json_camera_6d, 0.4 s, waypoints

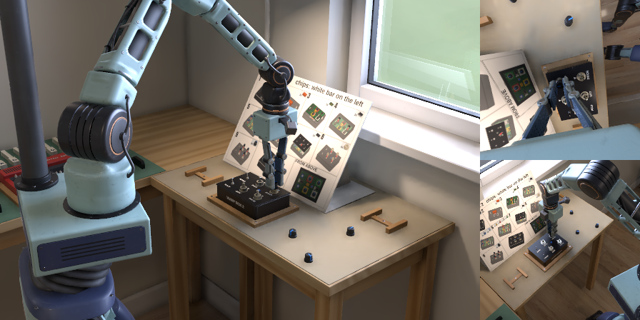R 86 47 1772, 1 91 42, -77 27 -57, 16. Base. Camera 1650, 0 -91 -41
{"arm": {"position": [0.086, 0.047, 1.772], "rotation": [0.633, 0.318, -0.706, -0.774, 0.268, -0.573], "gripper": 0.016}, "base": [0.000, 0.000, 0.000]}

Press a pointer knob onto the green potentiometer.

{"arm": {"position": [0.086, 0.048, 1.772], "rotation": [0.633, 0.317, -0.707, -0.775, 0.267, -0.574], "gripper": 0.031}, "base": [0.000, 0.000, 0.000]}
